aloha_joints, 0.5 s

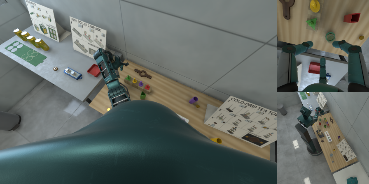R joints -29 39 66 -37 -89 -116, 575 197 206, 0 0 -100, -77 64 0, 63, tips 0 -40 152, 35 20 153, -35 20 153. Torso joints 769. Base. Camera 90 3 882, 43 2 -90, 6 -100 0
[-0.502, 0.681, 1.160, -0.643, -1.551, -2.024, 0.43, 0.000, -0.040, 0.152, 0.035, 0.020, 0.153, -0.035, 0.020, 0.153, 0.769, 0.000, 0.000, 0.000]

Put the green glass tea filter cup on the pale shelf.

[-0.552, 0.561, 1.172, -0.650, -1.472, -1.950, 0.43, 0.000, -0.040, 0.153, 0.035, 0.020, 0.153, -0.035, 0.020, 0.153, 0.769, 0.000, 0.000, 0.000]
